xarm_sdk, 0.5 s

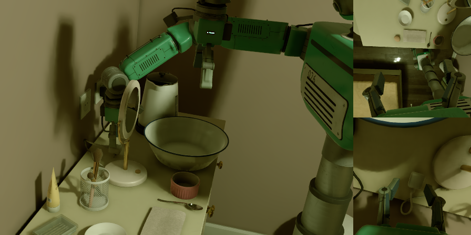R 648 -294 64, -5 -3 -100, 18 98 -4, 58. L 453 137 463, 0 0 -100, 0 -100 0, 116. Camera 601 1027 775, -10 -90 -42, -99 7 11
right.set_servo_cartesian([648.3, -294.4, 63.9, -177.8, -2.7, 169.8])
right.set_gripper_position(425)
left.set_servo_cartesian([453.4, 137.4, 462.9, -179.9, 0.1, 0.0])
left.set_gripper_position(850)

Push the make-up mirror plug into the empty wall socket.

right.set_servo_cartesian([651.2, -284.8, 36.5, -176.6, -2.7, 166.4])
left.set_servo_cartesian([453.5, 137.8, 462.9, -179.9, 0.1, 0.1])
